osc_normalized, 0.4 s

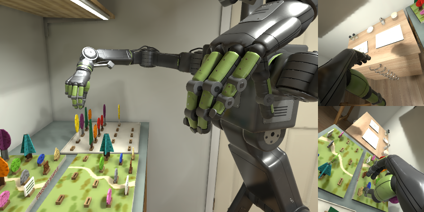R 512 -332 1066, 12 10 -99, 39 91 14, 26, tips 15 26 124, 23 67 125, 7 68 125, -10 40 66, -21 39 60. L 358 359 1204, 0 0 -100, -100 0 0, 96, tips 15 12 123, 21 -106 124, 4 -106 125, -13 -107 122, -28 -104 102. Base. Camera 553 587 1282, -36 -90 -24, -93 37 2

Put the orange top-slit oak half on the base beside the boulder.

[-0.077, -0.457, -0.080, 0.021, 0.013, -0.436, 0.45, 0.000, 0.000, 0.000, 0.000, 0.000, 0.000, 0.000, 0.000, 0.000, 0.000, 0.000, 0.000, 0.000, 0.000, 0.000, 0.001, -0.002, 0.000, 0.000, 0.000, 0.000, -1.00, 0.000, 0.000, 0.000, 0.000, 0.000, 0.000, 0.000, 0.000, 0.000, 0.000, 0.000, 0.000, 0.000, 0.000, 0.000, 0.000, 0.000, 0.000]
